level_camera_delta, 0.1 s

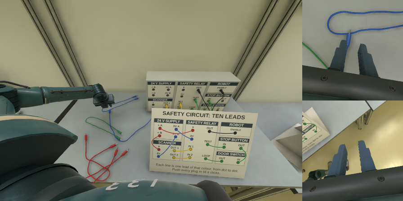R 510 221 6, 19 91 38, 90 -1 -43, 22. L -290 503 545, -12 88 47, 97 0 25, 22. Base. Head 26 40. Camera 582, 0 64 77, 100 0 0

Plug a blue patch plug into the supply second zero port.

L498513503 B500500500 E500500
